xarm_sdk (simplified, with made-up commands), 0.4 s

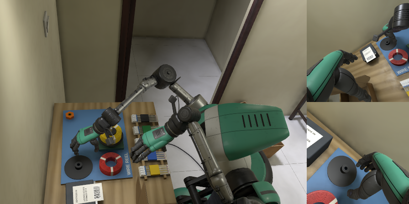R 674 -208 101, 0 -1 -100, 100 -4 0, 65, tips 15 4 125, 21 85 125, 4 85 125, -12 83 122, -27 92 108. L 472 -13 318, 0 0 -100, -100 0 0, 96, tips 15 12 123, 21 -106 124, 4 -106 125, -13 -107 122, -28 -104 102. Base. Camera 741 538 1154, -29 -66 -69, -95 27 15
right.set_servo_cartesian([673.9, -207.8, 100.6, -179.8, 0.5, 88.0])
right.set_gripper_position(578)
right.move_thumb(14.8, 4.2, 124.6)
right.move_index(20.8, 84.6, 125.4)
right.move_middle(4.0, 84.5, 125.1)
right.move_ring(-12.3, 83.3, 121.5)
right.move_little(-27.5, 92.2, 108.0)
left.set_servo_cartesian([472.3, -13.1, 318.1, -180.0, 0.0, -90.0])
left.set_gripper_position(850)
left.move_thumb(15.1, 12.0, 123.1)
left.move_index(21.1, -105.7, 124.2)
left.move_middle(4.0, -106.2, 125.3)
left.move_ring(-12.5, -106.9, 121.5)
left.move_little(-28.1, -104.4, 102.2)
base.move(0.0, 0.0, 0.0)

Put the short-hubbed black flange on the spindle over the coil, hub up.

right.set_servo_cartesian([707.9, -182.8, 67.9, -179.6, 0.0, 93.1])
right.set_gripper_position(441)
right.move_thumb(14.8, 11.2, 124.7)
right.move_index(20.8, 80.6, 125.4)
right.move_middle(4.1, 80.7, 125.2)
right.move_ring(-12.3, 81.2, 121.5)
right.move_little(-27.5, 83.2, 109.0)
left.set_servo_cartesian([472.4, -13.3, 318.1, -180.0, 0.0, -90.0])
base.move(0.1, 0.0, 0.0)
